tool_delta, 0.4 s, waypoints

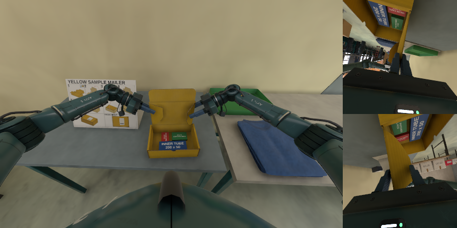R 100 391 436, -85 53 -3, 3 -2 -100, 50. L -95 390 444, 86 52 -2, 0 3 100, 6. Base. Head 0 43. Camera 573, 0 68 73, 100 0 0

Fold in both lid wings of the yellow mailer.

R506491437499508500502 L500500500500500500498 B500500500
